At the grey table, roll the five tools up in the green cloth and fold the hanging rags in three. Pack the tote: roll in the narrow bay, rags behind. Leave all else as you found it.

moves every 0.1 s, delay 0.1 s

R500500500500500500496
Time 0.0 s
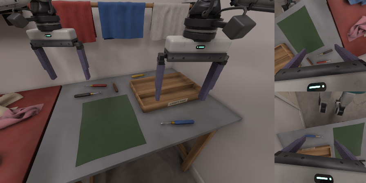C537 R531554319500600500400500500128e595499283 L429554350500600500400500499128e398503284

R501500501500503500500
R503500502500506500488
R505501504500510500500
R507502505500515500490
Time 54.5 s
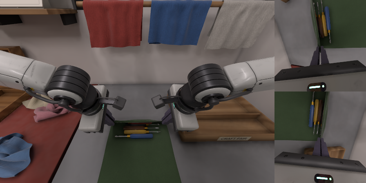C537 R525589323491592538500462592003e601504281 L471589323509592538500538408006e399495279

hold
R500500498501500500500 L500499498
R500500495501499501500 L500499495500500499500
R500499492501499502500 L500499492501500498500
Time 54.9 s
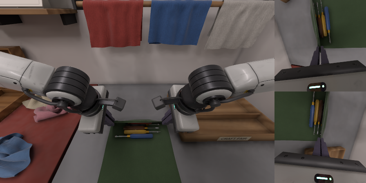C537 R525589322490592538499461592003e602505281 L471589322510592539500539408006e398495279

R500499491502499502500 L500499490501501498500
R500499490502499502500 L500498490501501499500
R500500490 L500499490501501499500
R500500490500500502500 L500501490500501498500
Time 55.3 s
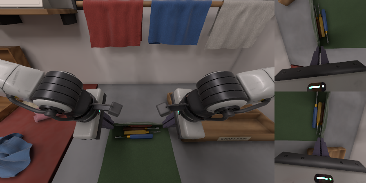C537 R525588318487590540499459591003e605505279 L471588317513591540500541409006e396495277

R500501489500499502500 L499501490500500498500
R501502490 L500502490500500499500e497498496
R501503490500500501500 L500503490500501499500e498498497
R500504491500500501500 L500504491
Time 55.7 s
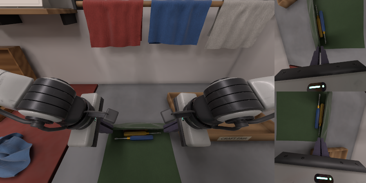C537 R525589314484590540500459591003e607506277 L471589314515590540501541409006e394495276

R500504493500499501500 L500503493500500499500
R501504495 L500503495
R501503496 L499502496
hold
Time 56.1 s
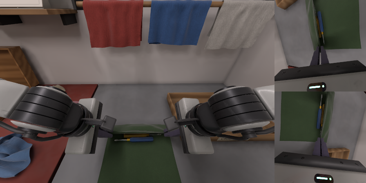C537 R525591311482590540499459591003e608508277 L471590311517590540501541409006e393496275

R500500499
L500500500
hold
hold
R501500498499500500500 L500501498498500500500
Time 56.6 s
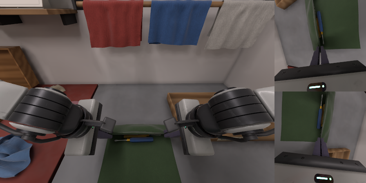C537 R525591311483590540499459591003e608507277 L471591310516590540501541409006e393496275

R501501495497500500500 L500501495497501500500
R500502492495501499500 L500501492496500500500
R500502490495501499500e496495500 L500503489495500501500
R500503490495501499500 L499504490494500501500
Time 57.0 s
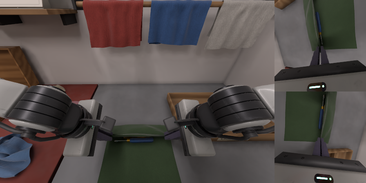C537 R525591308483592536500464593003e608507277 L472591308517592536501536407006e393496275

R501504490494500499500 L499504490494500501500
R500505490494500499500 L500505490495500501500
R500506491495500499500 L500507491496500501500
R501507492496500499500 L500507492496500501500
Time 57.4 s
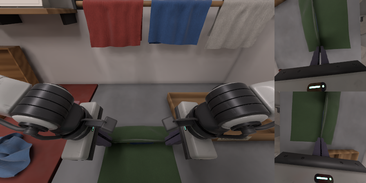C537 R525593303485595527500472596003e607506278 L471593303515595528500528404006e394497276

R501508493497501499500 L500508493496500501500
R500509494497501499500 L500508495497499501500e505500504
R500508496497500499500 L499508496497499500500e504500503
R500506498 L499506498498500500500e500501502
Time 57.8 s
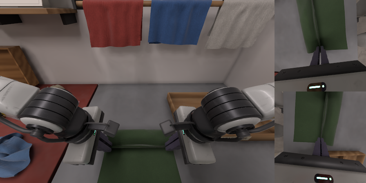C537 R525596301486596523500477597003e606507279 L472596301514596523500523403006e395497278

R500504499 L500505499
hold
R501501500
hold
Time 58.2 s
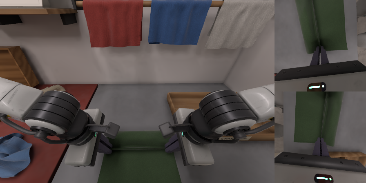C537 R525598300486596522500477597003e605508280 L472598300514597522500522402006e396498279

hold
R500500503501500500500 L499500503501500501500
R500500505503500499500 L499499505503500501500
R500500506503500499500 L499499506504500501500
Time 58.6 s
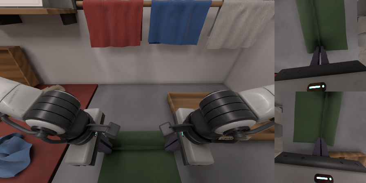C537 R525598301486596524500476597003e606508280 L471598301514596523500523403006e396498279

R500500506503500499500 L499500506504499501500
R500500506503501498500 L500500507504499502500
R500500507504501498500 L500500506503500502500
R500499507504500499500 L499500506503500501500
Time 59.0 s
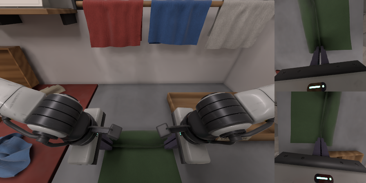C537 R525598304488595528500471596003e604508281 L471598304511595529500529404006e398497280

R501500506503500499500 L499500506503499501500
L500500504
L500500502501500500500
hold
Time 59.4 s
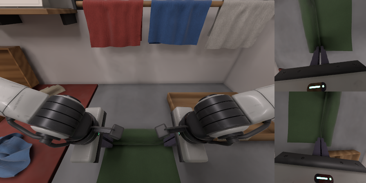C537 R525598306489594532499468595003e603507282 L471598306511594532500532405006e399497280

hold
hold
R500500500500500500520 L500500500500500501515
hold
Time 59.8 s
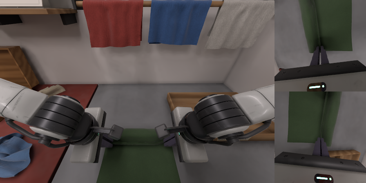C537 R525598306489594532499468595003e603507282 L471598306511594532500533405006e399497280

hold
hold
hold
hold
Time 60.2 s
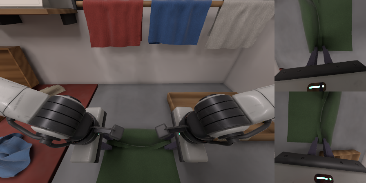C537 R525598306489594532500468595022e603507282 L471598306510594532500533405021e400496280

hold
hold
hold
hold
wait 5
